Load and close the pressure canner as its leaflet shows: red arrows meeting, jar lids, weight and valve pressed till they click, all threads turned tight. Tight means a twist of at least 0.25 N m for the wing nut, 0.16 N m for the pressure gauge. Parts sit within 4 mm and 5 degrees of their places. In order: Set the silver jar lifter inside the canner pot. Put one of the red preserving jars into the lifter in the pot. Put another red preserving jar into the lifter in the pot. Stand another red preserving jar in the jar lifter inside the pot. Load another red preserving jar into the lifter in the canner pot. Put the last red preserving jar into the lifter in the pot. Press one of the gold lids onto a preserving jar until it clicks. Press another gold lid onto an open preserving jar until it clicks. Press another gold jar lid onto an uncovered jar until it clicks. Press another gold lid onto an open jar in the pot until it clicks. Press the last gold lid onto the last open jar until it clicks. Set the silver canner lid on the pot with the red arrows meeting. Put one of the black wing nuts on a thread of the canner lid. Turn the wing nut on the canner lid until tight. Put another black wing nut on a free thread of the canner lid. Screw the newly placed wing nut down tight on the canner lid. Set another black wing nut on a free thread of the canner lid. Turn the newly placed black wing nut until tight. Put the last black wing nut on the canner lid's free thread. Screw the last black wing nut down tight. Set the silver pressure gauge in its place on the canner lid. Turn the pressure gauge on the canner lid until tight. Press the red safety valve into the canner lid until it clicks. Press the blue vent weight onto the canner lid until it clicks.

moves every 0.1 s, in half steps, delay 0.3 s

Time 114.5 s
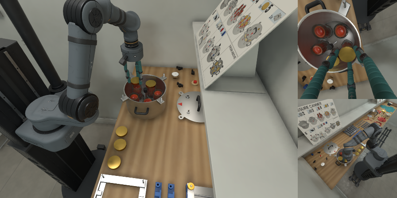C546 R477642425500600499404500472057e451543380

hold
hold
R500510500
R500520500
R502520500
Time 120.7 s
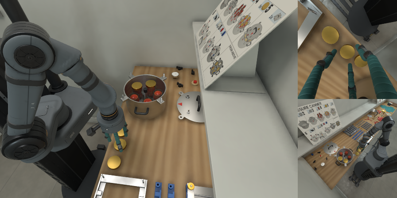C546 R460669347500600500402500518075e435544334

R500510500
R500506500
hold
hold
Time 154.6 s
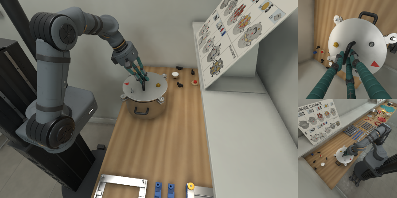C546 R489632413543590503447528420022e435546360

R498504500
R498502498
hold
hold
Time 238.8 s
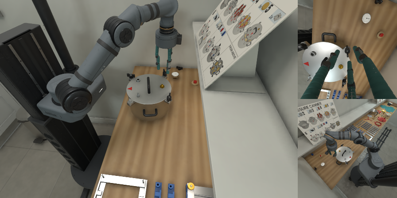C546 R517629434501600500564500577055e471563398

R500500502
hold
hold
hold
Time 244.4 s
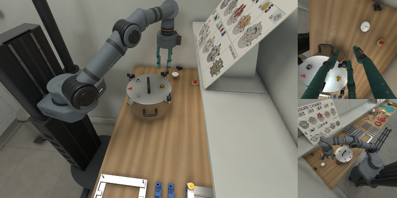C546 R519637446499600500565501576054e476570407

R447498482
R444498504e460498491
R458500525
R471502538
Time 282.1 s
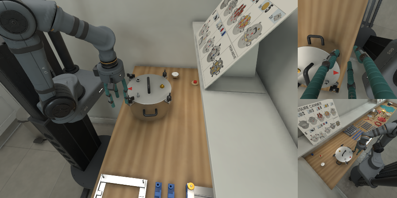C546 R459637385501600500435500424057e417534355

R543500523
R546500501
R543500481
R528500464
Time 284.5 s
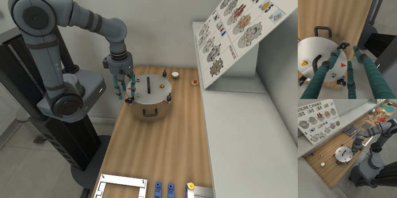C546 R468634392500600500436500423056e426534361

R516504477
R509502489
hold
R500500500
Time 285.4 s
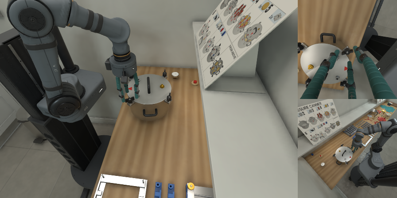C546 R472632386500600500436500424056e426534359

hold
hold
R500500500500506500500
R500500502500544500500
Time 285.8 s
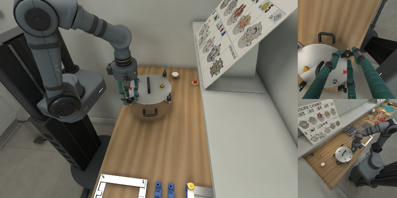C546 R473638386500600500440499420037e428535361

R500500502500584500500
R500500502500602500500e494506502
R500500502500604500500
R500500502500588498490
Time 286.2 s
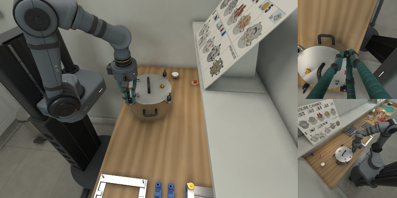C546 R473638385500600500423500436023e428535361

R500500502500570500500
R502500502500550500500
R502500502500534500500
R502500502500518500500
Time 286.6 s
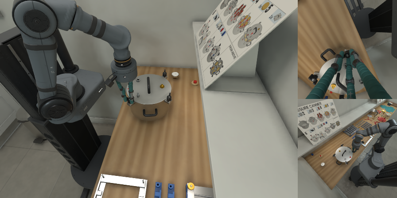C546 R472638385500600500400500495023e427535361

R502500502500508500500
hold
hold
R502498502500502500512
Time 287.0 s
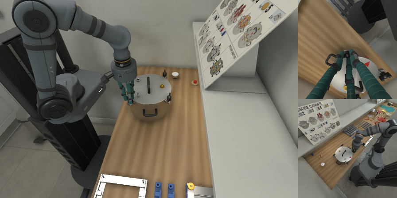C546 R472638385500600500402500521023e427536361

R502496502
hold
hold
hold
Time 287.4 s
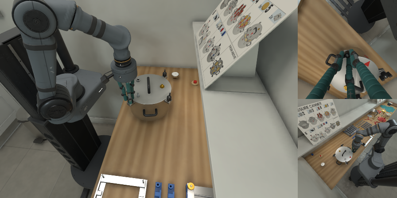C546 R472638385500600500402500522024e427536361

hold
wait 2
R500476500500500500518
R502452504
R520446523502502496500
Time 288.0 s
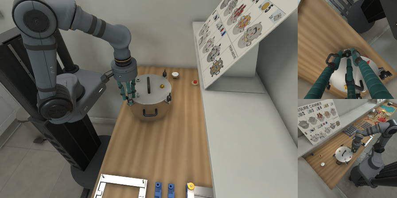C546 R473637386500600500403500523035e427535361

R541452547504502496500
R563464570506502494500
R576476587509504493500
R578486595508506495500
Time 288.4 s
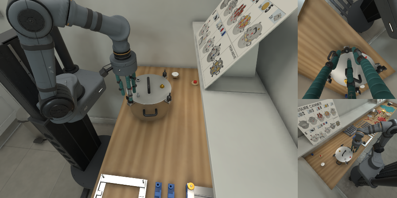C546 R474629388501600501403501523049e426535360

R578492595506504494500
R580500598506504494500
R582506598506506494500
R580514596504506494500
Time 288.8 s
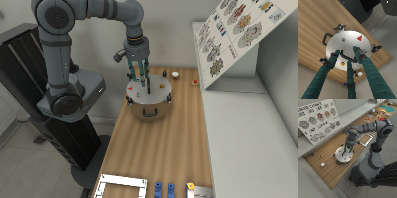C546 R491622408505600507404503527053e442538372

R578522595502506494500e571544575
R576528595502506496500
R574534595502506498500
R574540595502506498500
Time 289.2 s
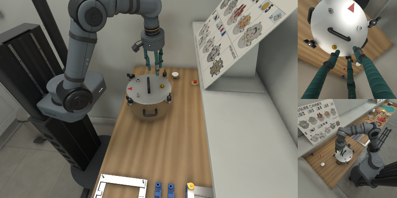C546 R507624426507599509405504530053e455543384

R572546593502506498500
R566552593502506498500
R562558590502506498500
R558566590502506496500
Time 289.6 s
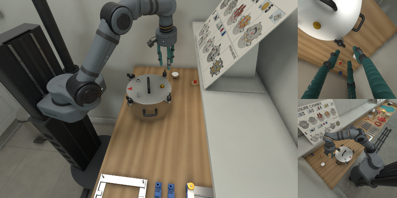C546 R523631447507599509406504535053e472554402

R552570586500506496500
R537566569498506500500
R525562548496506504500
R512548523494502506500
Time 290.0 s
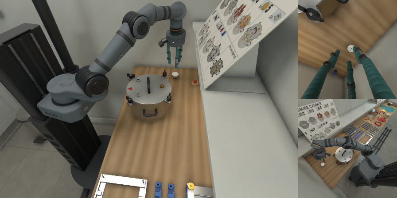C546 R536643466507599509408503539053e486569422

R502536504492500505500
R496524498492500503500
R496516496494500504500
R498508498
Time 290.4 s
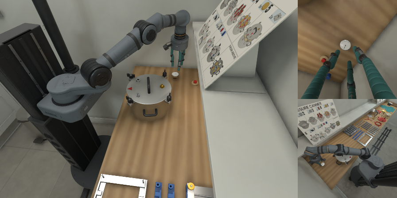C546 R542656477503600505409501542053e493582437

R500504500
hold
hold
hold
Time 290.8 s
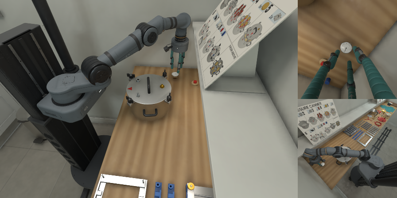C546 R541660476500600500410500543053e494586441

R494506494500500500513
R489512487
R489522487
R493528491
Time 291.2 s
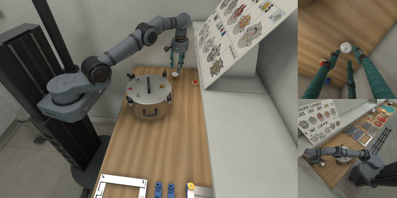C546 R541660476500600500409500542053e494586441

R494530498
R498524500e504518498
R500518500
R502514498500500500500
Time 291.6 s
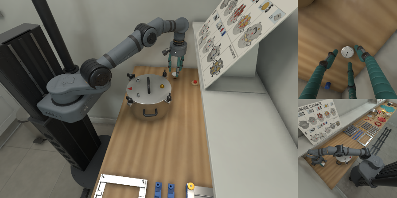C546 R539666474500600500410500543066e493585437

hold
hold
hold
hold
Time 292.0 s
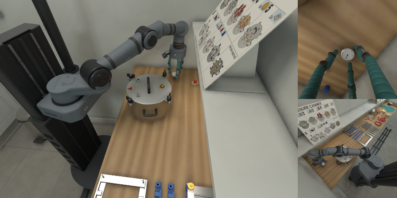C546 R539669474500600500410500543066e493588437

R498504500500500500471
R498506500
hold
hold
hold
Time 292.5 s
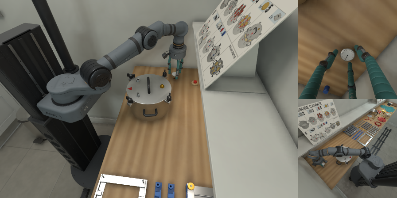C546 R538670474500600500409500542064e493588437

hold
R500476500
R502450500500498500500
R504424502500490500500
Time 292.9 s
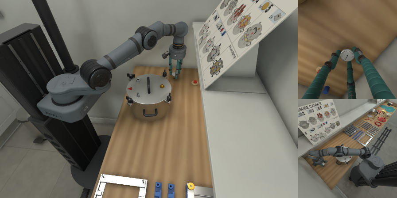C546 R538670474500600500409500542048e493588437

R506410504498478502500
R508410501498460502500
R505416492498444500500
R496412468500436500500
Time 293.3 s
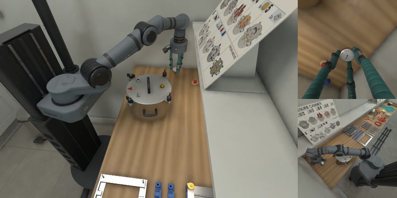C546 R539657474500600501407500537048e493583437

R484410443500434500500
R469424428500440500500
R455440423498446502500
R445456418498452502500
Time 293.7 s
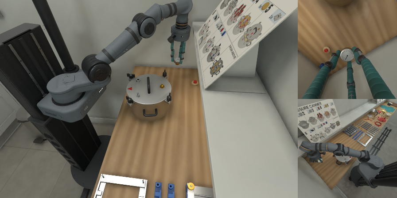C546 R539636468500600500401500490048e490570435

R438470414498454502500
R434478405500454502500
R435486399500456504500
R440494402500460504500
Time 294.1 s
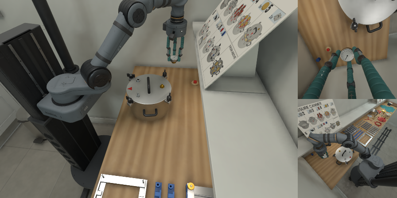C546 R528625450501600500412501453048e478552417

R448502410498464504500
R459508425498468502500
R470510440500474502500
R479508454500482502500
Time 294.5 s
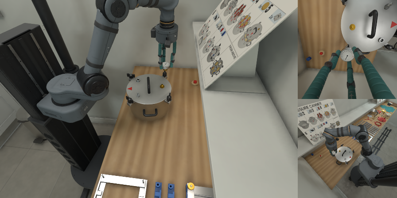C546 R516624432501600500428501431048e468543402

R488508469500488502500
R493504483
hold
hold
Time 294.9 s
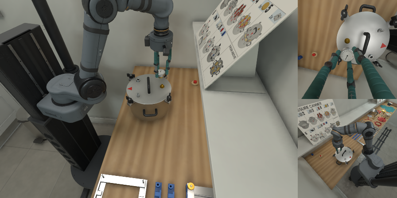C546 R510626419500600500442500419048e460539390

hold
hold
hold
hold
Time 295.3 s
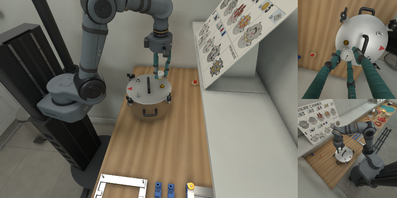C546 R510626418500600500442500418048e460539390

R505506488
R509512479
R512514473
R510514473500500498500
R505512480
R503510490
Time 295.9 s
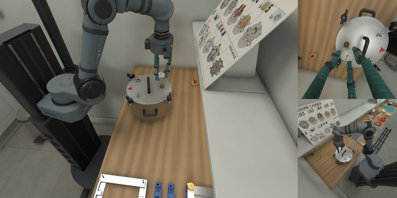C546 R511627416499600500442500418048e461539389

R502506496
hold
hold
hold
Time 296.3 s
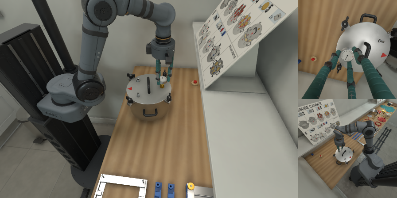C546 R512630411500600500442500418048e462539387

R500502500
R500504500
R500506500
R500506500
R500504500
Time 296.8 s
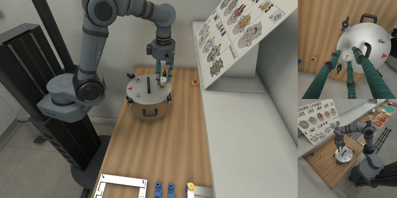C546 R512631411500600500442500418048e462539387

R500504500
R500506500
R500508500
R500500500
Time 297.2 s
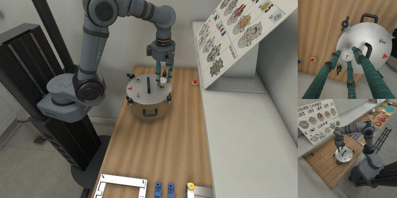C546 R512632411500600500442500418048e462540387

hold
hold
hold
hold
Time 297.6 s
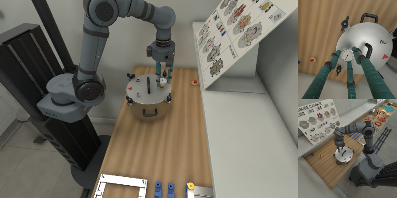C546 R512633411500600500442500418048e462540387

hold
R500500500502522500506
R500500500502548500500
R500500500500574500500
R500500500500594500500
R500500500500602500500
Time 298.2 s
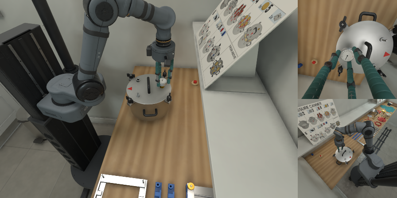C546 R512633411500600500433500426048e462540387

R500500500500606500500
R500500500500606500500
R500500500500606500500
R500500500500606500500
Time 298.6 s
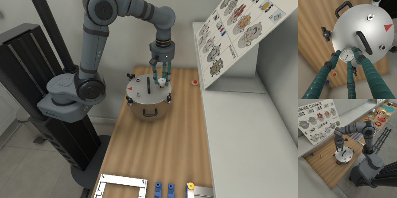C546 R512633411500600500401500488048e462539388

R500500500500606502500
R500500500500606502500
R500500500500606500500
R500500500500606500500
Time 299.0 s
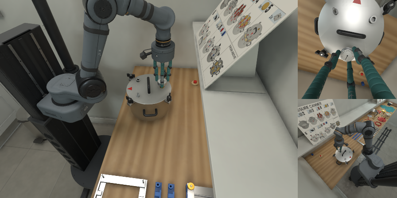C546 R512633411500600500431500572048e462538389

R500500500500606502500
R500500500500606500500
R500500500500606500500
R500500500500606500500
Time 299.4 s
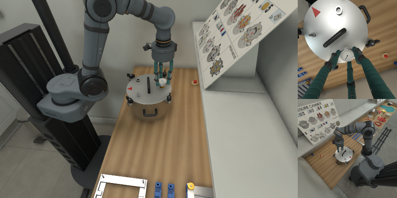C546 R512633411500600500505500600048e461538391

R500500500500606500500
R502500500500606502500
R502500500500606502500
R502500500498606500500
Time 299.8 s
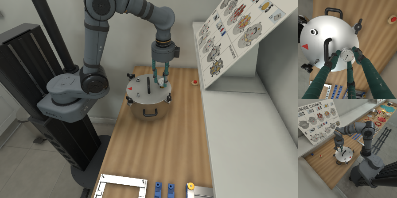C546 R512633411500600500569500572048e461537392

R500500500498606500500
R500500500498606500500
R502500500498606500500
R502500500498606500500
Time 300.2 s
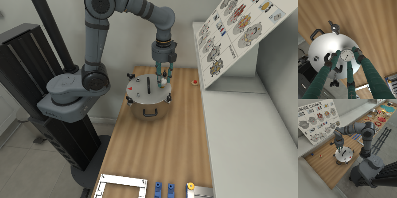C546 R512633411500600500600500499048e460537395

R500500500498606500500
R500500500500606500500
R500500500500600502500e501500508
R500500500498560502500
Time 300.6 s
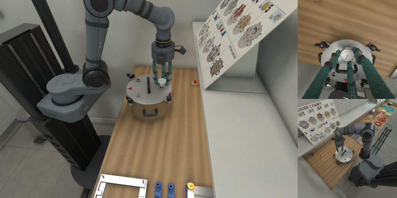C546 R512633411500600500568500426048e459536398

R500500500500520500500
hold
hold
R502498500500500500510
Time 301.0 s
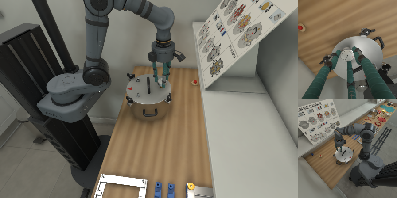C546 R512633411500600500516500401048e459536400

R502494500
hold
R500498500500492500500
R500500500500456500500
R500502500500416500500
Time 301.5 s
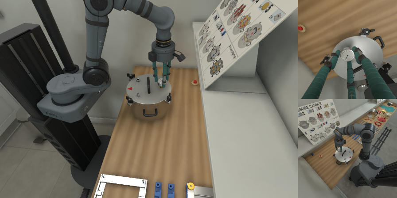C546 R512633411500600500516500401052e459536400

R500502500500400500500
R500500500500396500500
R500498500500396500500
R498500500500398500500
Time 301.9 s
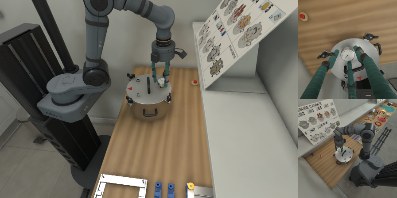C546 R513632411500600500547500412058e459536399

R498500500500396500500
R500500500502396500500
R500500500502396502500
R500500500500396502500
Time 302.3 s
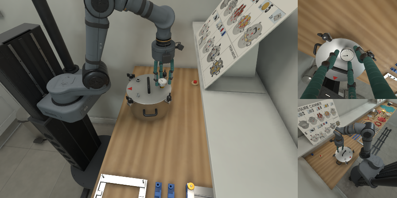C546 R512632411501600499598499482058e460537396

R500500500500396500500
R500500500502396500500
R500500500502396500500
R500500500502398500500
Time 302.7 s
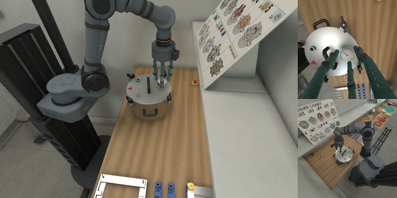C546 R512632411500600499581500558058e461537393

R500500500500396500500
R500500500500396500500
R500500500500396500500
R500500500500396500500
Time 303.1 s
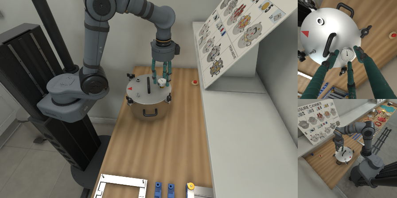C546 R512632411500600500515500599058e461538391

R500500500500398500500
R500500500502396502500
R500500500500396502500
R500500500500396500500
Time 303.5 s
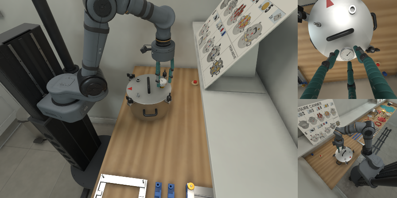C546 R512632411501600500447501585058e461538390

R500500500500396500500
R500500500500396500500
R500500500500396500500
R500500500502396500500
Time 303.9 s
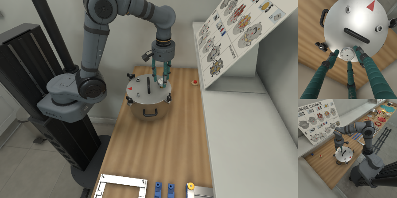C546 R512632411500600500402500522058e462539389

R500500500502396500500
R500500498500398500500
R500500500500398500500
R500500500500404500500
